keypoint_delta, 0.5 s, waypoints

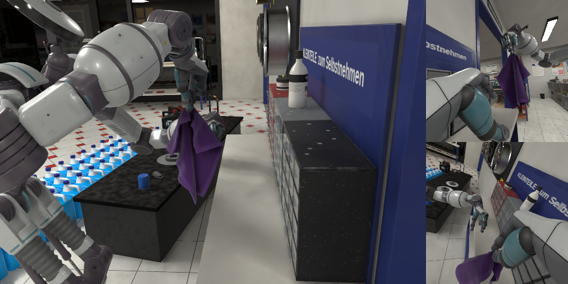R -75 202 982, -10 99 12, 57 -4 82, 0, tips 19 49 153, 28 66 156, 9 56 78. L -41 425 1217, -25 57 -78, -41 67 62, 50, tips 22 -10 154, 21 -106 154, 9 -55 93. Camera 1422, -1 31 95, 100 5 0

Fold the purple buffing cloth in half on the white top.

R525450513504501506510501501t506522492i501477491m500500500 L516539519464441465510451483t500500500i500500500m500500500
